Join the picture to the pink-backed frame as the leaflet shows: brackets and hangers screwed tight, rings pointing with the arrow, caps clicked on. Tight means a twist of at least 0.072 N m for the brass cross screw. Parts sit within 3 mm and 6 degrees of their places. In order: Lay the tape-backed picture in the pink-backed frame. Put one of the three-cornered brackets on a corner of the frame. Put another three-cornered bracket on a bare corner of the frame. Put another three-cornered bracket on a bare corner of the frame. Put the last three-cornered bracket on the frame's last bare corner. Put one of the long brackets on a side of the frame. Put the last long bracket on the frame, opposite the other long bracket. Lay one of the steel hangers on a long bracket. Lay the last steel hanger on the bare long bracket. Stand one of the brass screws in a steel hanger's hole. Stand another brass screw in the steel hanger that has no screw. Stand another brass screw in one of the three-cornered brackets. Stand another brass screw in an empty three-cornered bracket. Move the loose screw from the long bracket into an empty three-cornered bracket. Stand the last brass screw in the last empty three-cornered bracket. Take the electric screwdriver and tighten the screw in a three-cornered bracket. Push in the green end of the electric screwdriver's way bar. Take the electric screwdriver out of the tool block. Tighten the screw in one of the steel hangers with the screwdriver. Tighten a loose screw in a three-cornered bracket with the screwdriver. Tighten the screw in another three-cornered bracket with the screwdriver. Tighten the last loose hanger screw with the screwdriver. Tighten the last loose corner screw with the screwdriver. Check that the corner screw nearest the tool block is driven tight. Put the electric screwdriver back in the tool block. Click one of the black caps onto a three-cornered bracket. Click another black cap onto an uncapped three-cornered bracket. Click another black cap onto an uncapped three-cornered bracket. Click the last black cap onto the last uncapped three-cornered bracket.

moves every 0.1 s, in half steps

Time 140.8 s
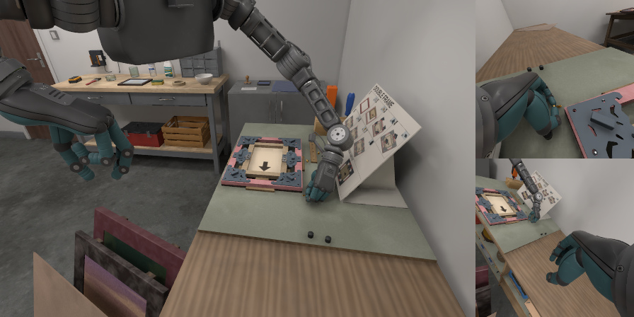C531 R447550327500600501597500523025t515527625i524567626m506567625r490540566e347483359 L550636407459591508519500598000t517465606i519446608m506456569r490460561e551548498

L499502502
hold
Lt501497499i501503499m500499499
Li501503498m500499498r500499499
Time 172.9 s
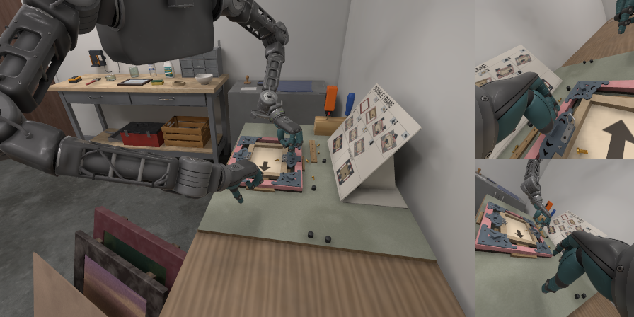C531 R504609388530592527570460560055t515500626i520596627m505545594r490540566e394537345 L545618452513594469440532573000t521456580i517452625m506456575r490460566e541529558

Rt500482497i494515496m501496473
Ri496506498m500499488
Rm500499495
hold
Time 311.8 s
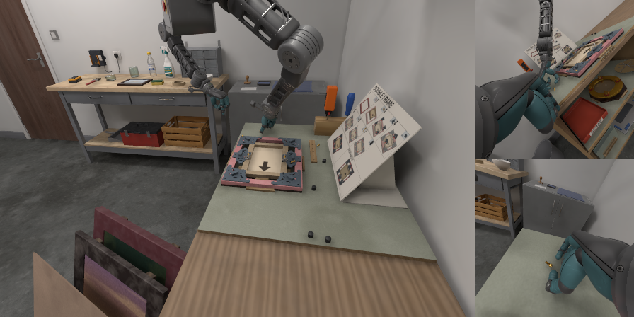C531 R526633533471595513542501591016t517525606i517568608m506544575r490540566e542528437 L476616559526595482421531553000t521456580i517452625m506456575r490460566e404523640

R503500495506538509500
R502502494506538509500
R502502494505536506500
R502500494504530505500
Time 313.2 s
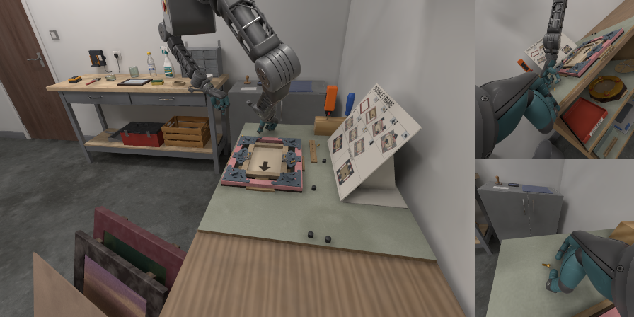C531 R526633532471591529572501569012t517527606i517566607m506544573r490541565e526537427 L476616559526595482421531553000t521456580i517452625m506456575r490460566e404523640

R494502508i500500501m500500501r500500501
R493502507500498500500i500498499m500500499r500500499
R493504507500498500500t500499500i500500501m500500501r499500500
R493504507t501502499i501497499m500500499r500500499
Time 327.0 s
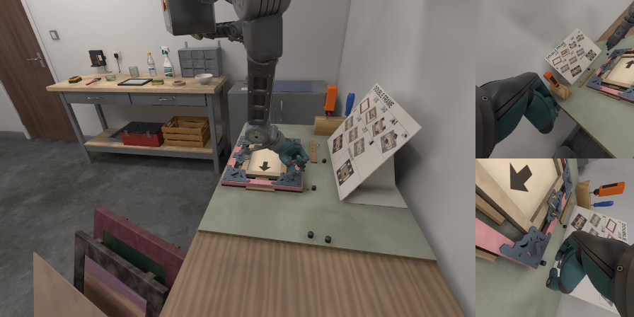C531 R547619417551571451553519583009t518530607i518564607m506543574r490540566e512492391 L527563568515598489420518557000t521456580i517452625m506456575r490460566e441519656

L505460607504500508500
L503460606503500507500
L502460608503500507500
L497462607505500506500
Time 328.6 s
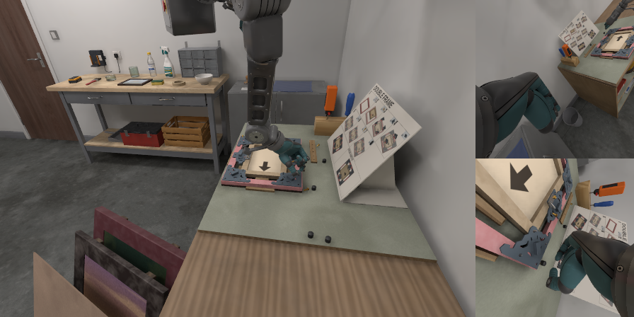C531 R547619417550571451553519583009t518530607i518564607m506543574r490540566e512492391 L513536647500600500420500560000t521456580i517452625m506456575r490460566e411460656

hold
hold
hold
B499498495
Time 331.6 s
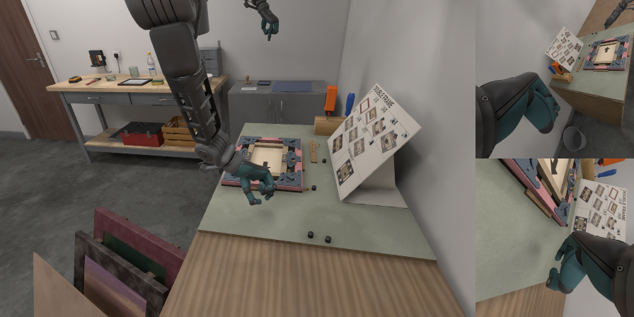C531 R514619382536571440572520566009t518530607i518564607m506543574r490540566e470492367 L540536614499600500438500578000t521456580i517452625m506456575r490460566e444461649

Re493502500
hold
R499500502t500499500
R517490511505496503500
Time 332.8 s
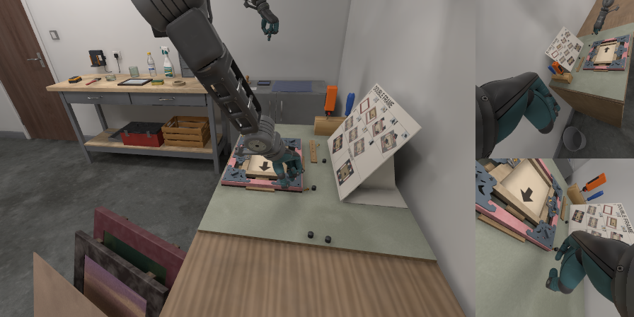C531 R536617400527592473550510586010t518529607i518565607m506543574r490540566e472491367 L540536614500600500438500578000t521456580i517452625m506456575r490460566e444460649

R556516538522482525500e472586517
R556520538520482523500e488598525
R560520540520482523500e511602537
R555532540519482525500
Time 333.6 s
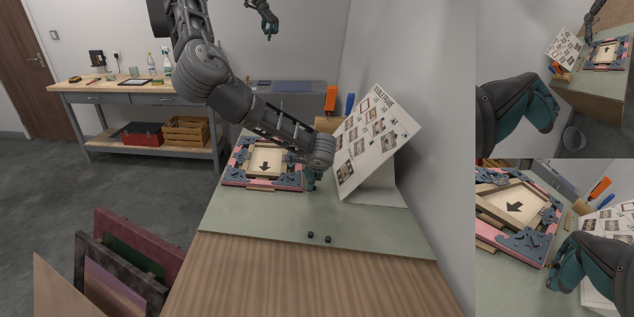C531 R554630414500600500528500596010t518529607i518565607m506543574r490540566e479528383 L540536614499600500438500578000t521456580i517452625m506456575r490460566e444461649

R505510503501498503500
hold
hold
hold
R498500499
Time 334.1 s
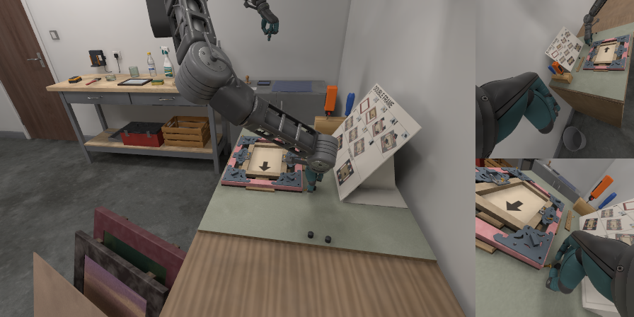C531 R554631414499600500527500596010t518529607i518565607m506543574r490540566e481529385 L540536614500600500438500578000t521456580i517452625m506456575r490460566e444461649

R497502501500498500500
R497506501500496500500
R496508502500496500500
R494508501500496500500
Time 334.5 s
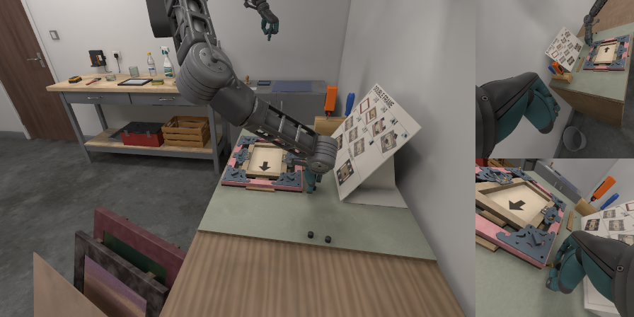C531 R554632415499600500525500597010t518529607i518565607m506543574r490540566e481530385 L540536614500600500438500578000t521456580i517452625m506456575r490460566e444461649

R493508503500494500500
R494510501
R496510502500496500500
R496510499500496500500
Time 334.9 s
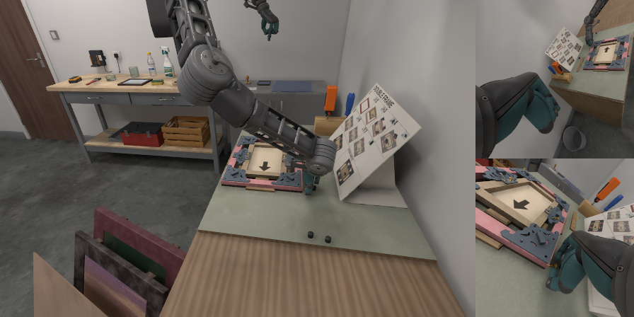C531 R552634415499600500522500598010t518529607i518565607m506543574r490540566e481531386 L540536614500600500438500578000t521456580i517452625m506456575r490460566e444461649

R497508501
R497508501
R499508502
R500508500
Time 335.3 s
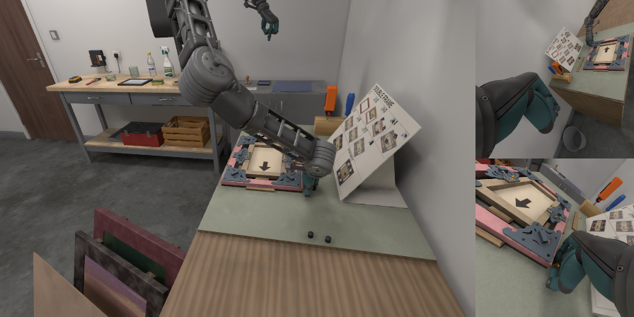C531 R552636415499600500521500598010t518529607i518565607m506543574r490540566e482532387 L540536614500600500438500578000t521456580i517452625m506456575r490460566e444461649

R500508500
R500508500
R500508500
R500500500
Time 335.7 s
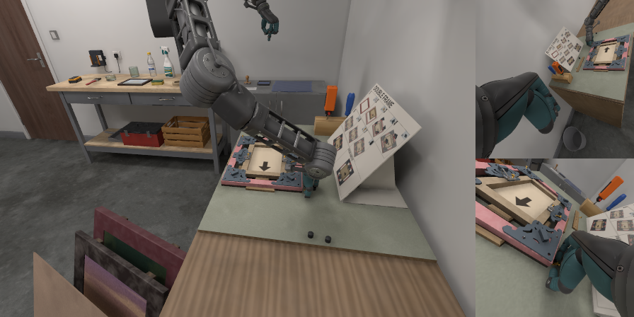C531 R552636415499600500521500598010t518529606i518565607m506543574r490540566e482532388 L540536614500600500438500578000t521456580i517452625m506456575r490460566e444461649

hold
Rt499500500
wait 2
Ri499500501
Rt500505500i500496501
hold
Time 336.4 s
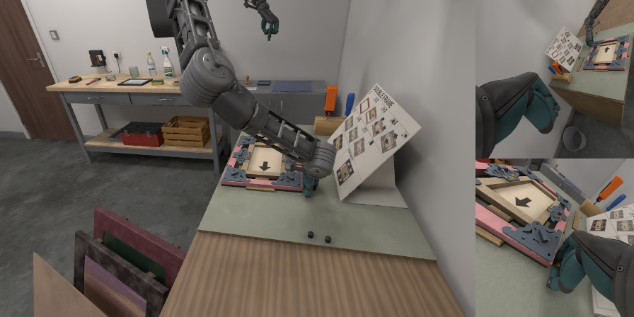C531 R552636415499600500521500598007t517531606i518564608m506543574r490540566e482532388 L540536614500600500438500578000t521456580i517452625m506456575r490460566e444461649

Ri500495500
Ri500495500
Rt500501500i500495500
Rt500499500i500495500
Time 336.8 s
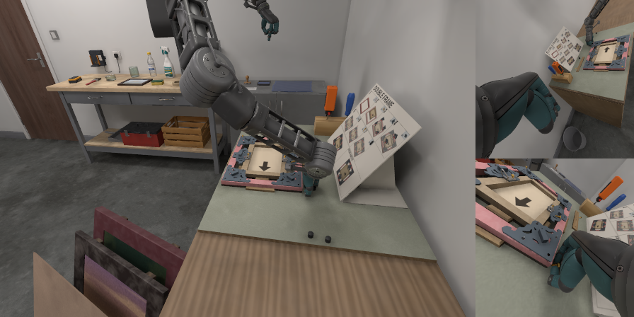C531 R552636415499600500521500598002t517534606i518559608m506543574r490540566e482532388 L540536614500600500438500578000t521456580i517452625m506456575r490460566e444461649

Rt500496500i500495500
R498502499i500495500
Ri500495500
Rt501500500i500499500
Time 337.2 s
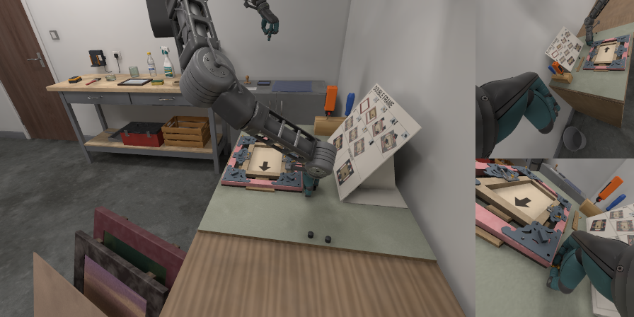C531 R552636415499600500521500598003t517530606i519554608m506543574r490540566e482532388 L540536614500600500438500578000t521456580i517452625m506456575r490460566e444461649

Rt501504499i501498498m500500499r500500499
Rt501505499i501497498m500500497r500500497
hold
Rt500503499i500497499m500500497r500500497
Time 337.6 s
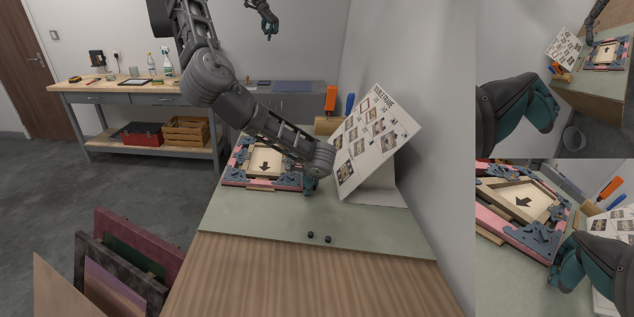C531 R552636415499600500521500598000t518535605i520552606m507543571r490540563e482532388 L540536614500600500438500578000t521456580i517452625m506456575r490460566e444461649

Rt500503499m500500497r500500497
Ri500498500m500500497
R500502500i501497500m500500497r500500497
Rt500502500m500500497r500501498
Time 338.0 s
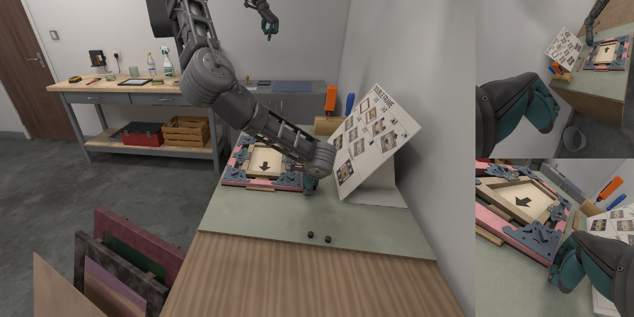C531 R552636415499600500521500598000t518536605i520551607m507543567r490540559e482532388 L540536614500600500438500578000t521456580i517452625m506456575r490460566e444461649

R500504500i500497499r500501498
Rt500503499m500501498
Rr500501499
R500502500m500501499
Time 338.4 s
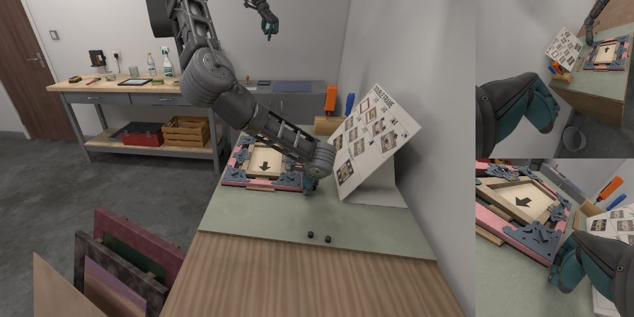C531 R552636415499600500521500598000t518536605i519550607m507544565r490542558e482532388 L540536614500600500438500578000t521456580i517452625m506456575r490460566e444461649

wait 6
R500502500
hold
hold
R500494500i501497498
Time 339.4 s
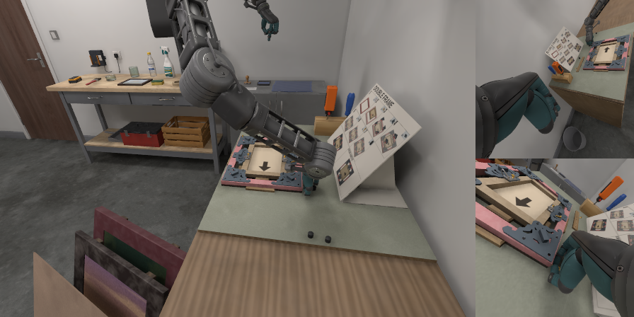C531 R552636415499600500521500598000t518536605i519550607m507545565r490542558e482532388 L540536614500600500438500578000t521456580i517452625m506456575r490460566e444461649

R500490500
R500484500
R500480500
R500478500
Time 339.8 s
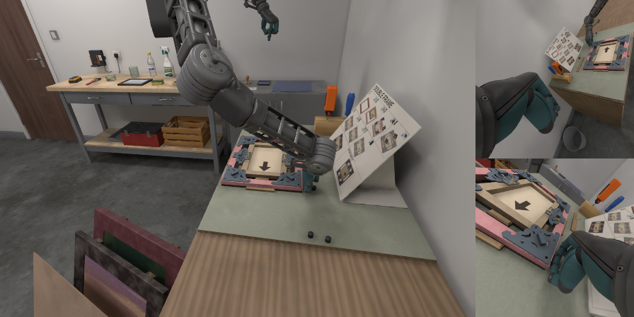C531 R552633415499600500521500598000t518536605i520550607m507545565r490542558e481530386 L540536614500600500438500578000t521456580i517452625m506456575r490460566e444461649

R501478498
R492474494
R480470484
R458470466500502500500
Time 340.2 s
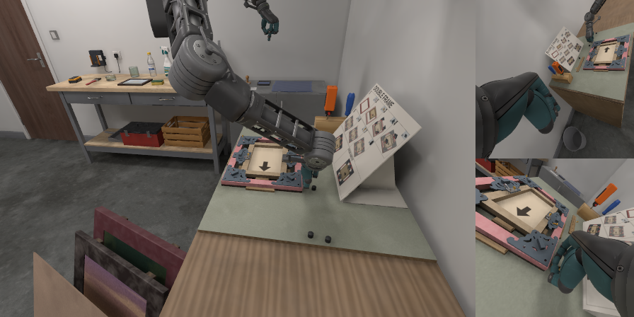C531 R549627413499600500521500598000t518536605i520550607m507545565r490542558e479526382 L540536614500600500438500578000t521456580i517452625m506456575r490460566e444461649

R440474452500506500500
R426486442500506500500
R421498439500506500500
R424512441502506501500
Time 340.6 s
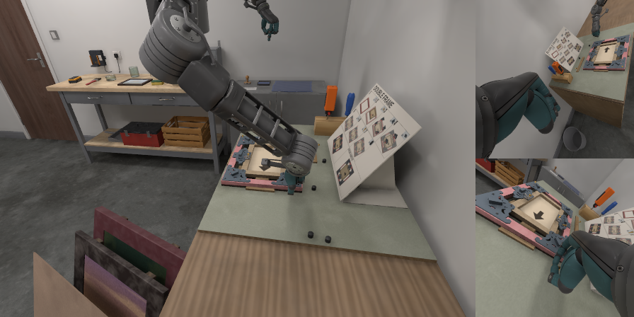C531 R534625401500600500526501597000t518536605i520550607m507545565r490542558e470514374 L540536614500600500438500578000t521456580i517452625m506456575r490460566e444461649

R432524447502506501500
R451530462500504500500
R470532477
R487526491
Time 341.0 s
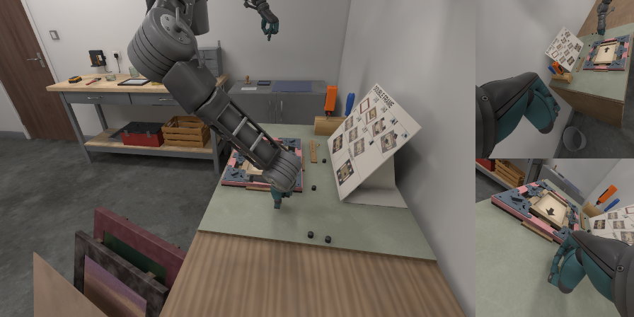C531 R525631394499600500528500596000t518536605i520550607m507545565r490542558e465514374 L540536614500600500438500578000t521456580i517452625m506456575r490460566e444461649

R497518498
R500508500t499503500i500496498
hold
hold
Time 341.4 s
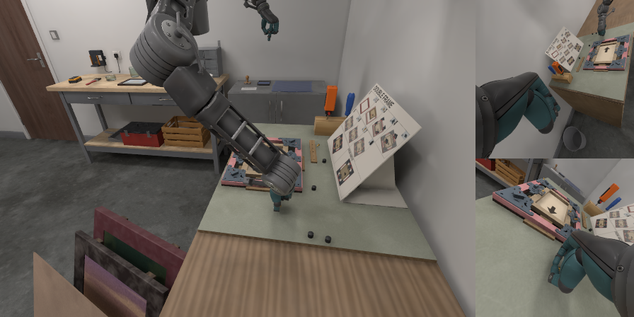C531 R525632394499600500528500596000t518536606i519550608m507545565r490542558e465516375 L540536614500600500438500578000t521456580i517452625m506456575r490460566e444461649

hold
hold
R500502500
R500504500
R500508500
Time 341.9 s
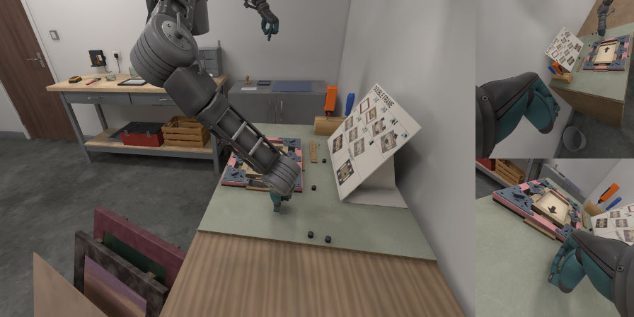C531 R525633394499600500528500596000t518537606i519550608m507545565r490542558e465516375 L540536614500600500438500578000t521456580i517452625m506456575r490460566e444461649

R500510500
R500510500
R500510500t500503499i501495497
R500510500
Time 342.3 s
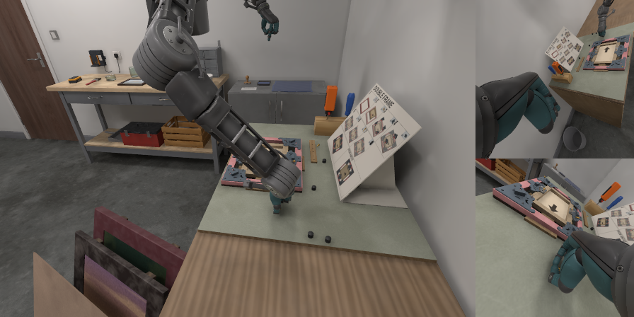C531 R525635394499600500528500596000t518536606i519550608m507545565r490542558e465518376 L540536614500600500438500578000t521456580i517452625m506456575r490460566e444461649

R500510500
R501510498
R500510500
R500500500
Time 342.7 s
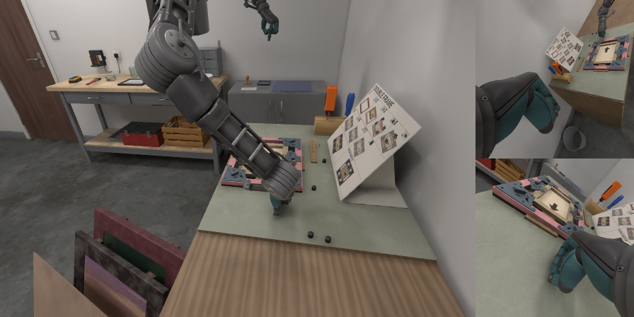C531 R525636394499600500528500596000t518536606i519550607m507544565r490542558e466520377 L540536614500600500438500578000t521456580i517452625m506456575r490460566e444461649

hold
hold
R500500500
hold
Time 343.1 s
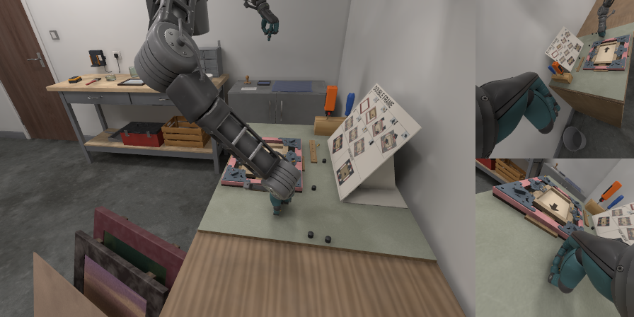C531 R525636394499600500528500596000t518536606i519550608m507544565r490542558e466519376 L540536614500600500438500578000t521456580i517452625m506456575r490460566e444461649

hold
Rt500502499i501497498
Rt500501500i500499500
Rt500498500i500501500
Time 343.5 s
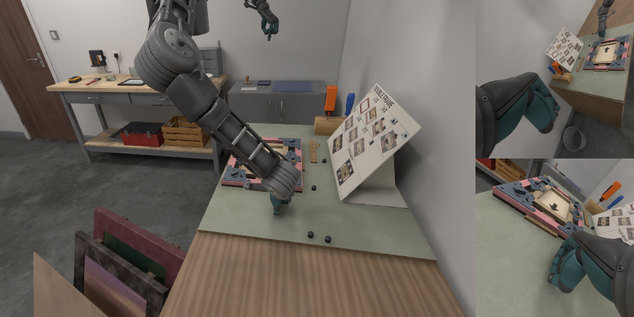C531 R525636394499600500528500596000t518536607i519550608m507544565r490542558e466519376 L540536614500600500438500578000t521456580i517452625m506456575r490460566e444461649

Rt500496500i499504500
Rt500493500i499510500m500500501r500500501
Rt499492501i498513500m500498504r500499504
Rt500497500m500498504r500499505
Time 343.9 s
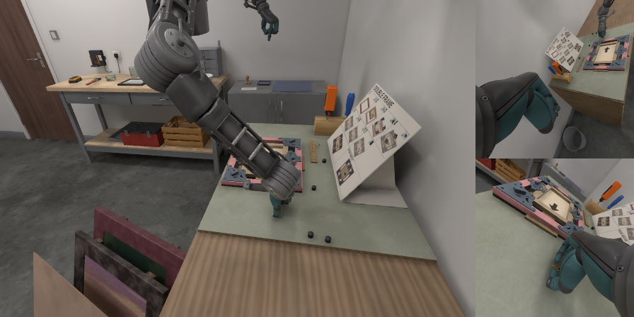C531 R525636394499600500528500596009t518528607i518561608m507543567r490541560e466519376 L540536614500600500438500578000t521456580i517452625m506456575r490460566e444461649

Rm500500506r500499505
Rm500501506r500499504
hold
Rr500500502
hold
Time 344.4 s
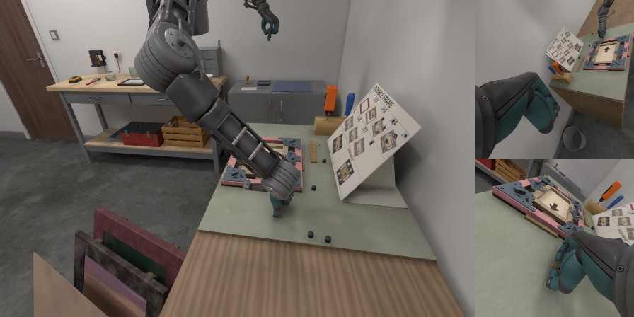C531 R525636394499600500528500596009t518529606i518564608m507544574r490540566e466519376 L540536614500600500438500578000t521456580i517452625m506456575r490460566e444461649

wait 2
R500498500
R500490500501502503500
R504484498502502508500
R508486496503500514500
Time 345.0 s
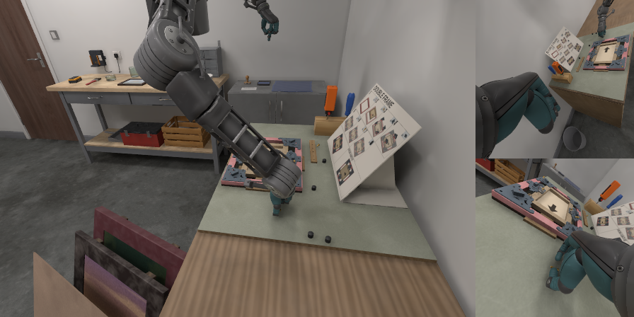C531 R525634394497600500529501596009t518529606i518564608m507544574r490540566e466518376 L540536614499600500438500578000t521456580i517452625m506456575r490460566e444461649

R512490496505500521500
R513496499508500527500
R514500497510500531500
R515502496510500531500
